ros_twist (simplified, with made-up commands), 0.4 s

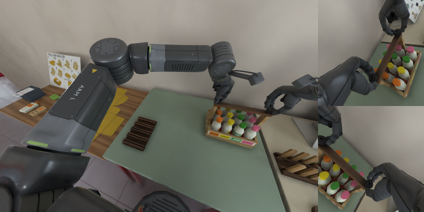R 543 -291 198, -1 0 -100, 98 19 -1, 22, tips 14 29 124, 24 66 125, 7 66 126, -10 40 63, -21 39 57. L 540 -89 199, 0 1 -100, -85 52 0, 21, tips 15 -29 125, 24 -65 126, 6 -66 126, -10 -40 63, -21 -39 58. Base. Camera 102 28 513, 67 27 -69, 35 -94 -2

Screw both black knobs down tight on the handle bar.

right_twist: {linear: {x: 0.002, y: -0.001, z: 0.000}, angular: {x: 0.01, y: 0.00, z: -1.66}}
right_gripper: {position: 0.007}
right_thumb: {thumb_x: 0.002, thumb_y: 0.002, thumb_z: 0.002}
right_index: {index_x: 0.000, index_y: 0.000, index_z: 0.000}
right_middle: {middle_x: 0.000, middle_y: 0.000, middle_z: 0.000}
right_ring: {ring_x: 0.000, ring_y: 0.001, ring_z: -0.006}
right_little: {little_x: -0.001, little_y: 0.001, little_z: -0.003}
left_twist: {linear: {x: 0.001, y: 0.000, z: 0.001}, angular: {x: 0.00, y: 0.00, z: -1.66}}
left_gripper: {position: 0.006}
left_thumb: {thumb_x: -0.002, thumb_y: 0.002, thumb_z: 0.000}
left_index: {index_x: -0.001, index_y: 0.003, index_z: -0.003}
left_middle: {middle_x: 0.000, middle_y: 0.004, middle_z: -0.003}
left_ring: {ring_x: 0.000, ring_y: 0.000, ring_z: -0.006}
left_little: {little_x: 0.001, little_y: -0.001, little_z: -0.007}
cmd_vel: {linear: {x: 0.000, y: 0.000}, angular: {z: 0.000}}
